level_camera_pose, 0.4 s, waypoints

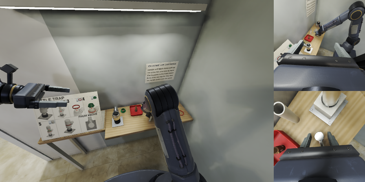R 134 659 500, 29 88 39, 81 0 -59, 56. L -306 259 292, 82 43 39, 48 -12 -87, 110. Base. Camera 684, 0 62 79, 100 0 0
R533665375529588539581500441056 L423565323582543539548488413110 B500500500

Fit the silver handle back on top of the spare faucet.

R533666375529588539581500441056
